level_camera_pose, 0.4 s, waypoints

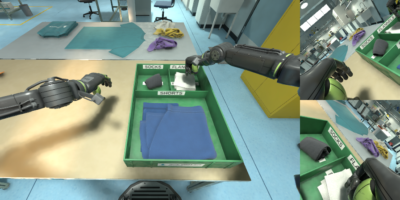R 209 442 559, -5 100 8, -45 -9 89, 0, tips 21 44 80, 17 48 125, 6 43 74, -10 40 66, -22 38 60. L -194 400 384, 8 94 32, -24 33 -91, 50, tips 15 -14 125, 21 -79 125, 4 -79 125, -13 -79 122, -28 -82 109. Base. Head 0 50. Camera 1360, 0 77 64, 100 0 0
R552611390495600508455491589000t500500500i500500500m500500500r500500500l500500500 L452600346508594532476533409050t500500500i500500500m500500500r500500500l500500500 B500500500 E500500

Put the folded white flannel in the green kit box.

R545620398497600506468493594000i499501500l500500501 Lt500501500 B500501500
